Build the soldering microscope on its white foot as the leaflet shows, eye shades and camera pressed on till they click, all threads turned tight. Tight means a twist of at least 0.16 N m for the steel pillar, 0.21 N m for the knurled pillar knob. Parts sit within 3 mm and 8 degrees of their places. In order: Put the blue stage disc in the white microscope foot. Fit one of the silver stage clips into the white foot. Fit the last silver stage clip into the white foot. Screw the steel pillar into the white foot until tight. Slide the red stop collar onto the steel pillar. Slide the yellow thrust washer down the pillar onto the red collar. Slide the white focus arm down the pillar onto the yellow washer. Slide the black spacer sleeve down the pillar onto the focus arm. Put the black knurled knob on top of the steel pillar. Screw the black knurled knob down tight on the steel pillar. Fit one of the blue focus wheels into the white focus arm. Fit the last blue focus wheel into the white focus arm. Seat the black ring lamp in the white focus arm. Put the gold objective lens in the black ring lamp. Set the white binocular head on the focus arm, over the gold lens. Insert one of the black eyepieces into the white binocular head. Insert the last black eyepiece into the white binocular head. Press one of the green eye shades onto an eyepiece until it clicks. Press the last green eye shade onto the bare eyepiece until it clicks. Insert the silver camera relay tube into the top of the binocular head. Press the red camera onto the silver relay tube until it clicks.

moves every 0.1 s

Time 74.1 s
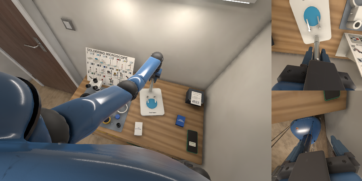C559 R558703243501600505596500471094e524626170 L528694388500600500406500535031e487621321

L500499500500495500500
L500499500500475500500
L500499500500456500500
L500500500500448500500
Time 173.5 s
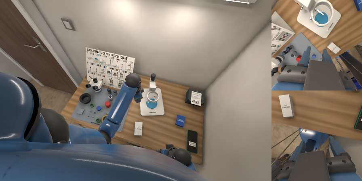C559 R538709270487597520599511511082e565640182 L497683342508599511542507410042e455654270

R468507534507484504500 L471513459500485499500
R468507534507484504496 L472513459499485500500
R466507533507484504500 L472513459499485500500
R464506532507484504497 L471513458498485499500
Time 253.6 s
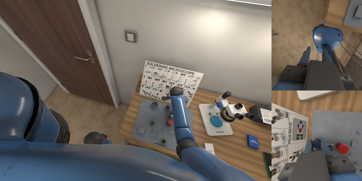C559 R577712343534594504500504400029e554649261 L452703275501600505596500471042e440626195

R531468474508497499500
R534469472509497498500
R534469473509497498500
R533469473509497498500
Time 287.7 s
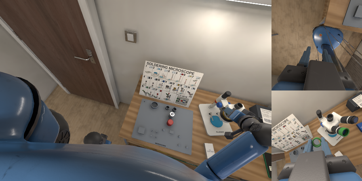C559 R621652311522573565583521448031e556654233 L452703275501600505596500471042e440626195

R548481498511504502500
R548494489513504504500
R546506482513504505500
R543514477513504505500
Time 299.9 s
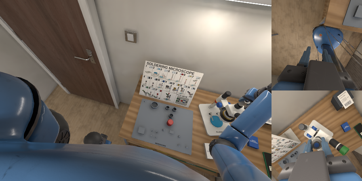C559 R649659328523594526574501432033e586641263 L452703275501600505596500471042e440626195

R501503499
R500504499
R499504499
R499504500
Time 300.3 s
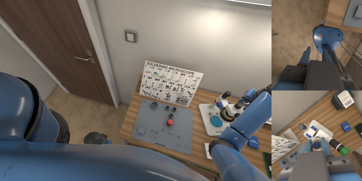C559 R649661327523594526574501432033e585642262 L452703275501600505596500471042e440626195

R500505500
R500505500
R500505500
R500504500
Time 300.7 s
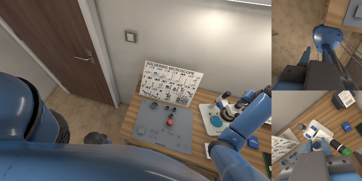C559 R649663327523594526574501432033e585642261 L452703275501600505596500471042e440626195

R500504500
R500505500
R500505500
R500503500
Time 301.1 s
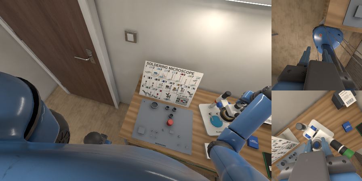C559 R650665327523594526574501432033e584643261 L452703275501600505596500471042e440626196

hold
hold
R500502500500500500511
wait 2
R500501500
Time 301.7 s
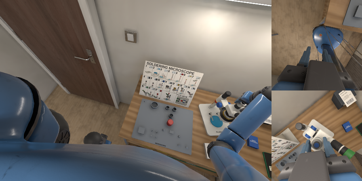C559 R649666327523594526574501432044e584643261 L452703275501600505596500471042e440626195

hold
hold
R494488493
R486479487
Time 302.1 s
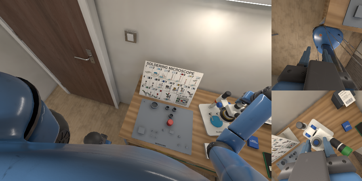C559 R648662325523594526574501432044e583643260 L452703275501600505596500471042e440626195

R477483486
R469493488501500499500
R463509492502500498500
R460523497502501498503
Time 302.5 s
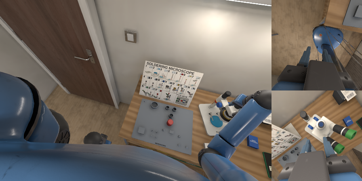C559 R633663321525593528573501432044e575648254 L452703275501600505596500471042e440626196

R459528499502501498500
R459529500502500497505
R459530500503500497500
R459530499503501498500
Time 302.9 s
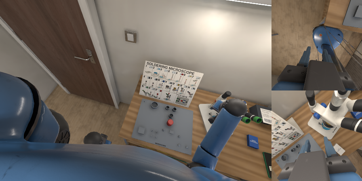C559 R615676320529590531572500431049e560653241 L452703275501600505596500471042e440626195

R459530499503501498500
R459530499503500498500
R460531499502500498500
R461531500502500498504
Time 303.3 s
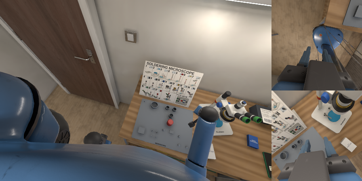C559 R597690320533588534572500430049e552655228 L452703275501600505596500471042e440626196

R460530500503500497500
R460530499503501497505
R460530499503501498500
R460530500503500498507
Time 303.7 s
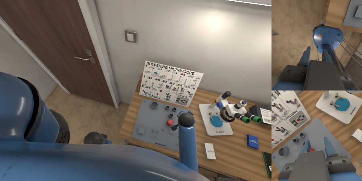C559 R579703320538585537571499429053e551654219 L452703275501600505596500471042e440626196

R460531500503500498500
R461531500503500498500
R468529500502500499500
R478526500
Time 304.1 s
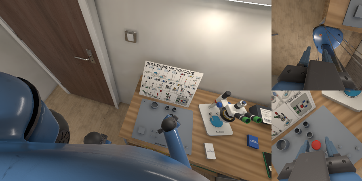C559 R563717319540582540571500429056e554654218 L452703275501600505596500471042e440626195

R489516500501500500500
hold
hold
hold
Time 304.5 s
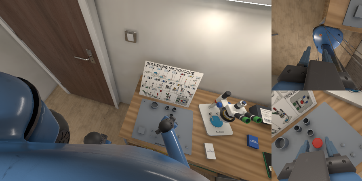C559 R561720319541582541571500429056e555654219 L452703275501600505596500471042e440626196

hold
R500512501
R500524502499501500500
R500526501
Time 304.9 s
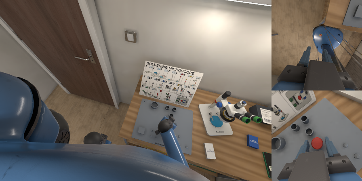C559 R561726320541582540570500429056e554654222 L452703275501600505596500471042e440626196

R500522501
R500513500
hold
hold
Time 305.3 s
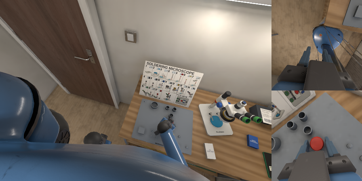C559 R561731320541582540570500429056e554654224 L452703275501600505596500471042e440626195

R500499499500500500476
hold
R500500500
hold
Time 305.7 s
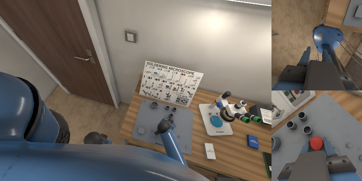C559 R561731320541582540570500429041e554654224 L452703275501600505596500471042e440626195

hold
hold
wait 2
R502484500
R507468501
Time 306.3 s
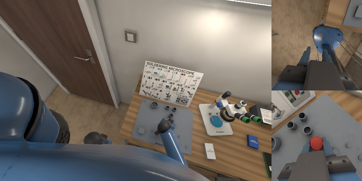C559 R562728320541582540570500429041e554654222 L452703275501600505596500471042e440626195

R519462501
R531462501500499500500
R537461502
R538462501
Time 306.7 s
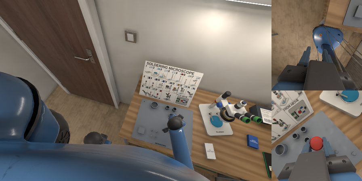C559 R574711321539583540571500429041e553654218 L452703275501600505596500471042e440626196

R538462502
R538462502500500499500
R538462502500499499500
R538461502
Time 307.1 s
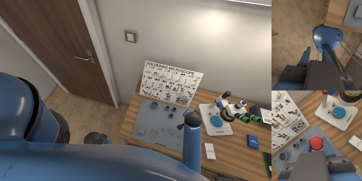C559 R591694321539582541572500430041e550654220 L452703275501600505596500471042e440626195

R538462502
R538462502
R538462502500500500500
R538462502
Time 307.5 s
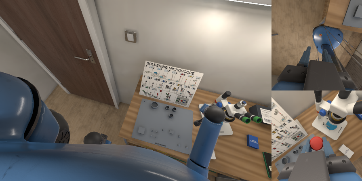C559 R608677322539582541572500431041e552655230 L452703275501600505596500471042e440626196

R539462503
R540464503500499499500
R541466503
R543468505
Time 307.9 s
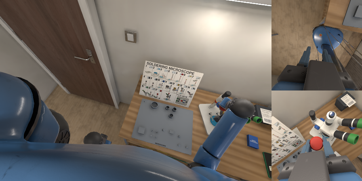C559 R626661323539582542573500432041e562653243 L452703275501600505596500471042e440626195

R545472506500500500500
R546477507
R540488508
R531499507
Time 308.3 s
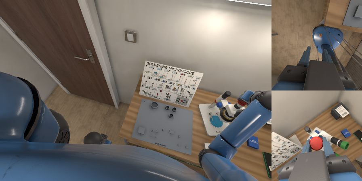C559 R645652327539582541573500432041e576648255 L452703275501600505596500471042e440626195

R516502503
R504500500
hold
R498500499500499500500
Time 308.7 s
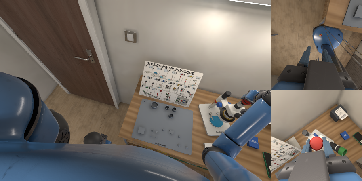C559 R650652328539582541573500432041e579647256 L452703275501600505596500471042e440626195

R499500500
R500500500500500500500
hold
R500501501
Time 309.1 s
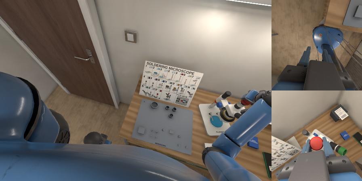C559 R650653328539582542573500432041e579647256 L452703275501600505596500471042e440626195

R501503501
R501504500
R500504499
R499504500
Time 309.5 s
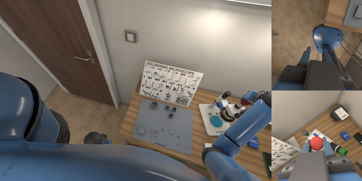C559 R650654328539582542573500432041e579647255 L452703275501600505596500471042e440626196

R499506500500500500500
R500508500
R500511500
R500513500
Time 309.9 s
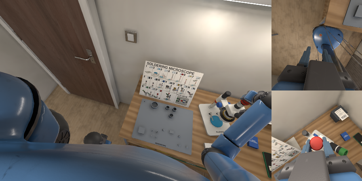C559 R651654328540581543573500432041e579647255 L452703276502600505596500471042e441626196

R500515500
R500517500
R502502501500500501500
R501502501499500502500
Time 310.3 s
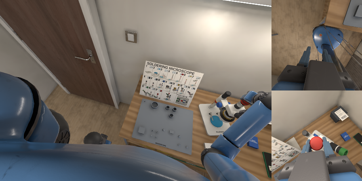C559 R651654328540581543573500432041e579647255 L452704276502600505596500471042e441626196

R502502502499500501500
hold
hold
hold
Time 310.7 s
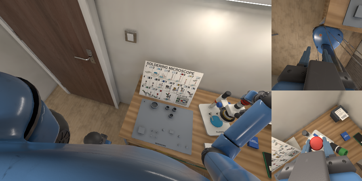C559 R650654328540581543573500432041e578647255 L452703276501600505596500471042e440626196

R498499499499500501500
R498497499498500502500
R499496500
hold
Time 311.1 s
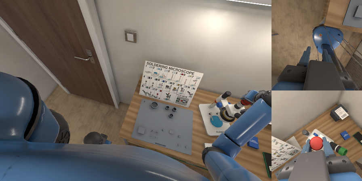C559 R650653328538583541573500432041e579647256 L452703275501600505596500471042e440626195

hold
hold
hold
hold
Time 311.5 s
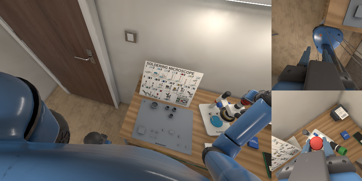C559 R650653328538583541573500432041e579647256 L452703275501600505596500471042e440626196

R501501499501500500500
R501502499
R500503500501500499500
R500504500
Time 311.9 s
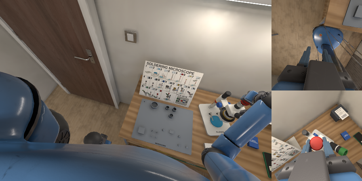C559 R650654328539582542573500432041e578647255 L452703275501600505596500471042e440626195

R499504500
R500504500
R500504500
R500504500
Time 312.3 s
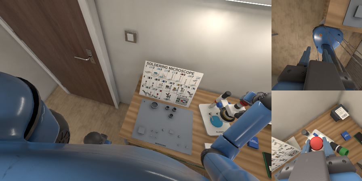C559 R650656328539581543573500432041e577648254 L452703275501600505596500471042e440626196

R500506500
R500508500
R500510500
R500512500
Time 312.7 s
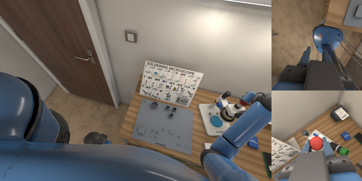C559 R651656328540580544573500432041e578648254 L452703276502600505596500471042e441626196

R500512500499500502500
hold
hold
R501507500
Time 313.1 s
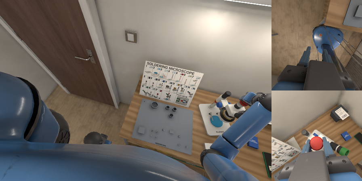C559 R650656328540581543573500432041e578648254 L452703276502600505596500471042e441626196

R501504500499500502511
R501503500
R500503500
hold
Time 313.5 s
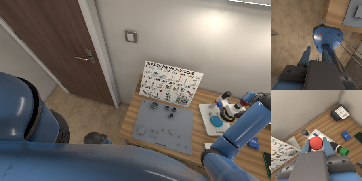C559 R650656327539582543573501432050e577648254 L452703275501600505596500471042e440626196

hold
hold
hold
hold
R505490506
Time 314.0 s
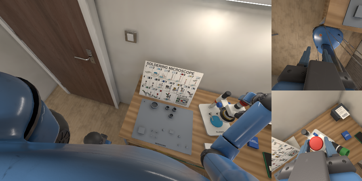C559 R650656328539582543573501432052e577648254 L452703275501600505596500471042e440626195

R511480511
R516475513
R521476510
R529485498
